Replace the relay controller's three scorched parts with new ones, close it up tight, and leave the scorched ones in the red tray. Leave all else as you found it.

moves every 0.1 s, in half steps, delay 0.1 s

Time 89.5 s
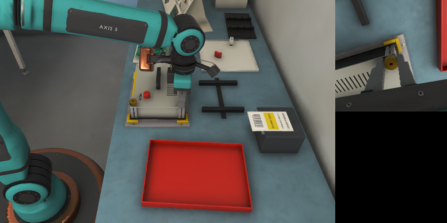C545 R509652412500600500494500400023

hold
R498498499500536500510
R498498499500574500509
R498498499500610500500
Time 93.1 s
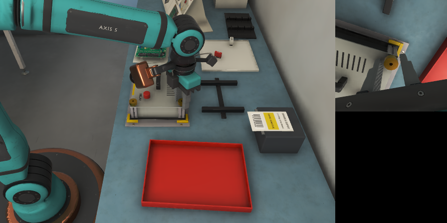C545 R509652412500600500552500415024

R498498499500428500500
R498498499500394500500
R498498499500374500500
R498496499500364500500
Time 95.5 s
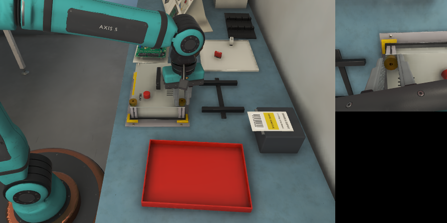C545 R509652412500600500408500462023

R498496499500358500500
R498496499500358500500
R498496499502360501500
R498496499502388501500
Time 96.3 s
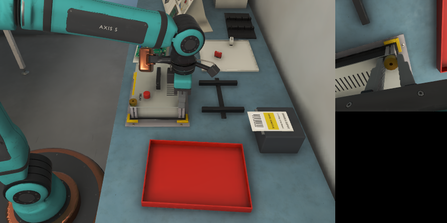C545 R508652412500600500494500400023

hold
R500496500500536500510
R500496500500574500509
R498498499500612500500
R498498499501628498500
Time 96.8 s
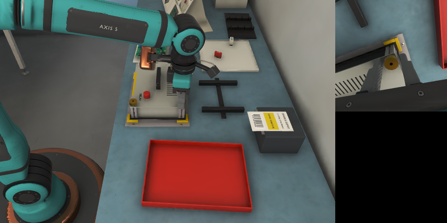C545 R509652412500600500471500404032

R496498499501636498500
R498498499501640498500
R498498499500642500500
R498498499500642500500
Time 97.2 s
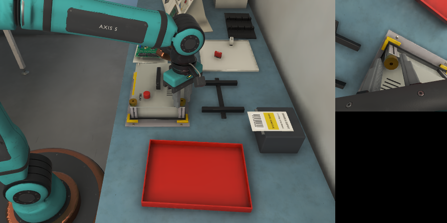C545 R509652412500600500412500452032

R498498499500640500500
R498498499501640498500
R498498499501640498500
R498498499501642498500
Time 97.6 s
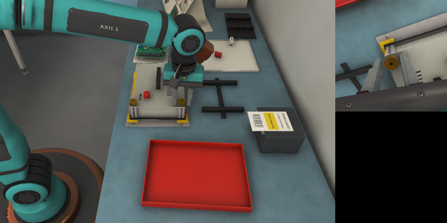C545 R509652412500600500405500530032

R498496499500642500500
R498496499500642500500
R498498499498640499500
R498498499498640499500
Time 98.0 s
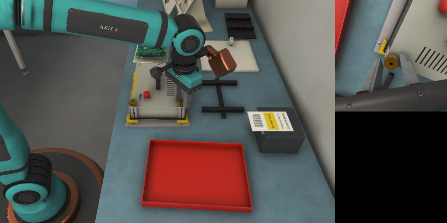C545 R509652412500600500457499590032

R498498499498640499500
R498498499500642500500
R498498499500642500500
R498498499500640500500
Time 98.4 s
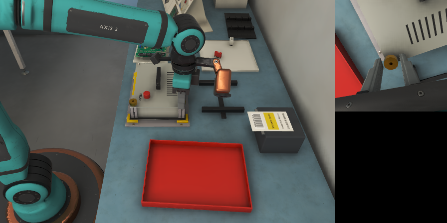C545 R509652412500600500536500593032

R498498499498640499500
R498498499500640500500
R498498499500642500500
R498496499500642500500
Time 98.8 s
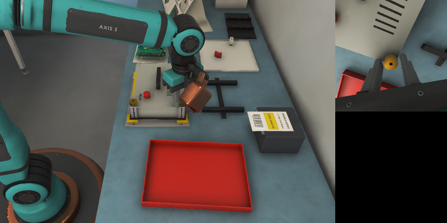C545 R509652412500600500592500539032

R498496499499642502500
R498498499499640502500
R498498499500640500500
R498498499500640500500
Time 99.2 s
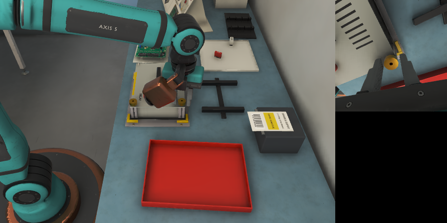C545 R509652412500600500591500459032

R498498499500612500500
R498498499502570501500
hold
hold
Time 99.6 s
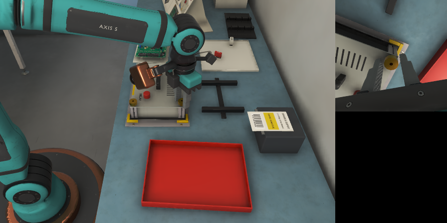C545 R509652412500600500554500416032

hold
R498498499500492500468
R498498499500464500500
R498498499500428500500
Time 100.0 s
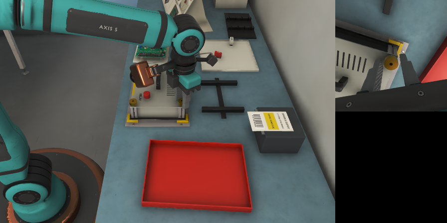C545 R509652412500600500552500415024

R498498499500394500500
R498498499500372500500
R498498499500362500500
R498498499500360500500
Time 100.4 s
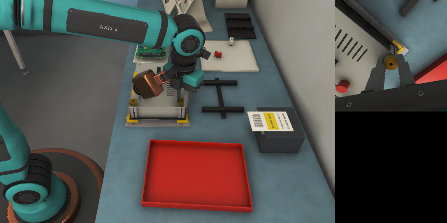C545 R509652412500600500587500450023

R498498499500360500500
R498498499500360500500
R498498499500358500500
R498496499500358500500
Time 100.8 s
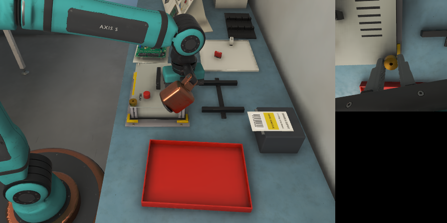C545 R509652412500600500596501528023

R498496499500358500500
R498496499500358500500
R498496499500360500500
R498496499500360500500
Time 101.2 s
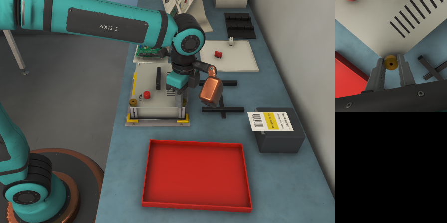C545 R509652412500600499536501593023

R498496499500360500500
R498496499500358500500
R498496499500358500500
R498496499500358500500
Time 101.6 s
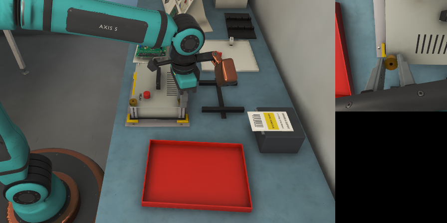C545 R509652412500600499457501590023

R498496499502360501500
R498496499502360501500
R498496499500360500500
R498496499500358500500
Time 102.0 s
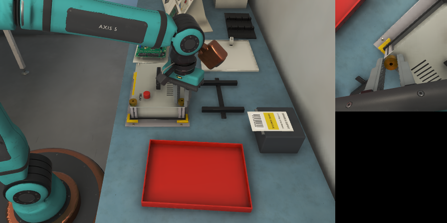C545 R509652412500600500409500541023

R498496499500358500500
R498496499500358500500
R498496499500358500500
R498496499500358500500
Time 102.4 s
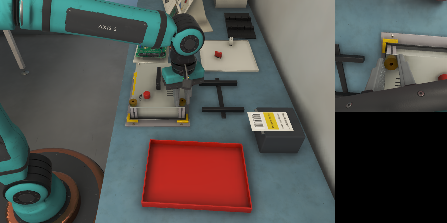C545 R509652412501600500408501461023

R498496499500360500500
R498496499500360500500
R498496499500388500500
R498496499500430500500
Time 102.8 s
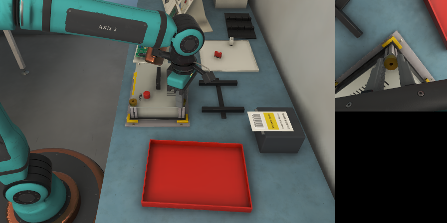C545 R509652412500600500474500403023

hold
hold
hold
R498496499500506500510
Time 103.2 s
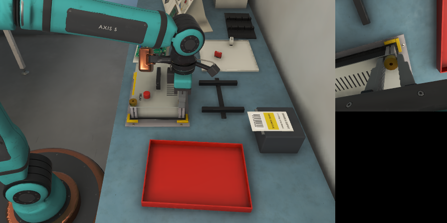C545 R509652412500600500494500400023

R498496499500536500509
R498496499500572500500
R498498499500606500500
R498498499500626500500
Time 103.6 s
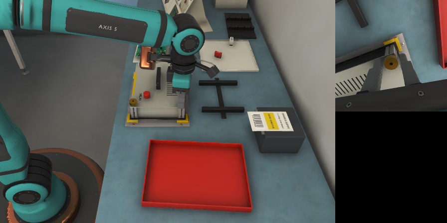C545 R509652412500600500471500404032

R498498499500636500500
R498498499500640500500
R498498499500642500500
R498498499500642500500
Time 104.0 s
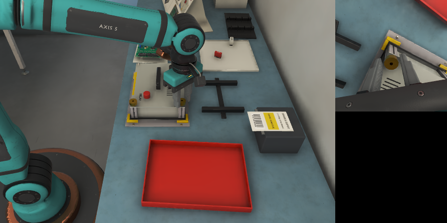C545 R509652412500600500418500443032

R498498499501642498500
R498498499501642498500
R498498499501640498500
R498498499500640500500
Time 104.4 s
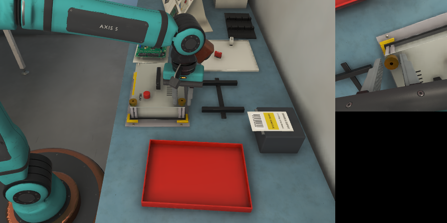C545 R509652412500600500405500531032

R498498499500640500500
R498498499500642500500
R498496499498642499500
R498496499498642499500
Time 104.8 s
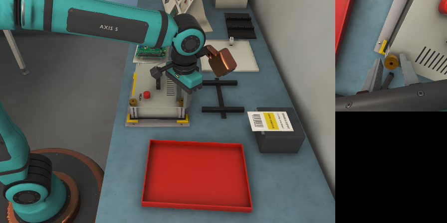C545 R509652412500600500457499590032

R498498499498640499500
R498498499500640500500
R496498499500640500500
R498498499500642500500
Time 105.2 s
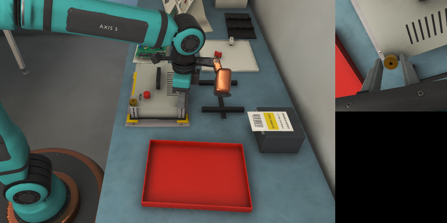C545 R509652412500600500526500597032

R498498499498642499500
R498498499498642499500
R498498499500640500500
R498498499500640500500
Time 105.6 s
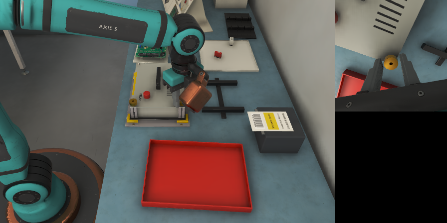C545 R509652412500600500592500538032

R498498499502640501500
R498498499499640502500
R498498499500642500500
R498498499500640500500
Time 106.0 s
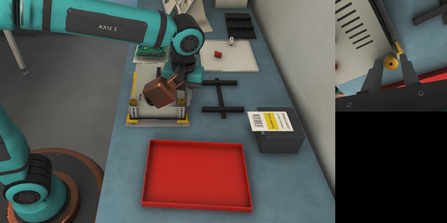C545 R509652412500600500592500460032

R498498499502614501500
R498496499502568501500
hold
R498498499500506500500
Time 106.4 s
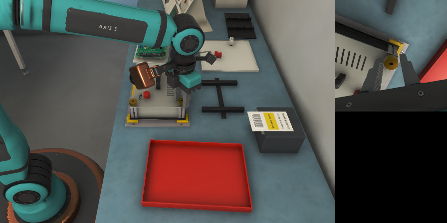C545 R509652412500600500553500415032

R498498499
hold
R498498499500492500468
R498498499500460500500
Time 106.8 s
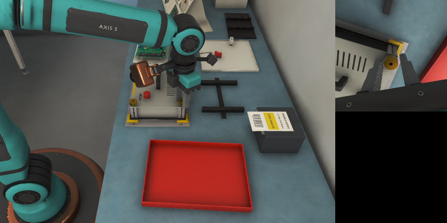C545 R509652412500600500552500415024

R498496499500424500500
R498496499500388500500
R498496499500370500500
R498496499500360500500
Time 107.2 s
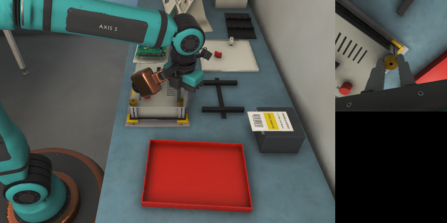C545 R509652412500600500588500453023

R498496499500356500500
R498496499500354500500
R498494499500354500500
R498494499500354500500
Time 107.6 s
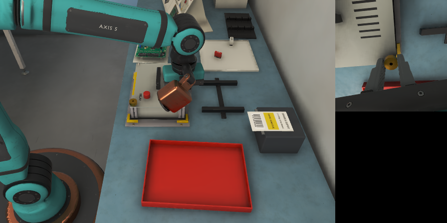C545 R509652412500600500594500534023

R498494499500356500500
R498494499500356500500
R498494499500356500500
R498494499500354500500
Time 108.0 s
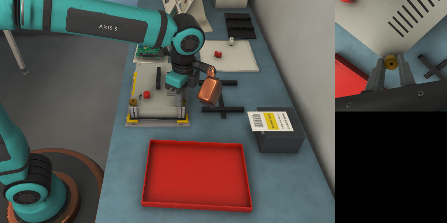C545 R509652412500600500548500588023

R498492499500354500500
R498492499500354500500
R498492499500354500500
R498498499500354500500
